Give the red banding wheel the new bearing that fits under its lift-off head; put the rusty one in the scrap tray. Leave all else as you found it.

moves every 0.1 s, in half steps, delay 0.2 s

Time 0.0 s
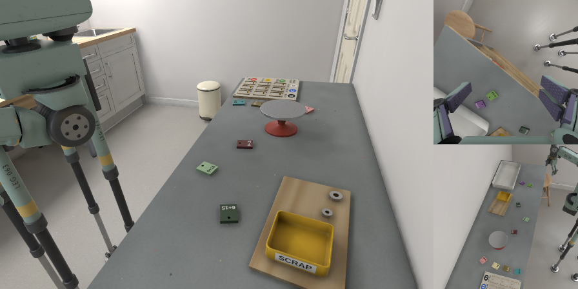C532 R424564298497600494464505593120e351544331

hold
R505500503
R514500509500498498496e501490504
R533502519499494494500e501472512
R554504531498490490495e503464516
R573504543495488487500e513476503
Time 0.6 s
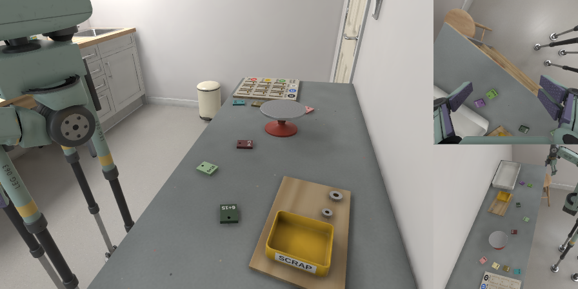C532 R427564300499600493462506592116e351541332

R589506550495486485495e526494486
R596506555496484482500e532502479
R596508556496482482494e538504475
R596506556496482482500e541504474
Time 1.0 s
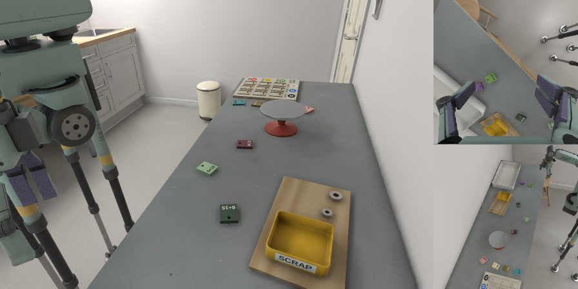C532 R447565311511599490453514587107e356538330

R599506558496482480495e546502476
R596506556496484480500e548502477
R596506556496484480495e555510471
R598504556496484482500e564516467
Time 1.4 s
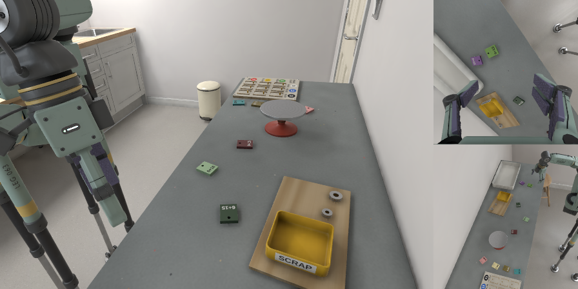C532 R467567323524596489446523581100e365538326

R599506558496482482494e570512472
R595506559496482480500e567512477
R594506563494482481494e576530471
R591506568493482479500
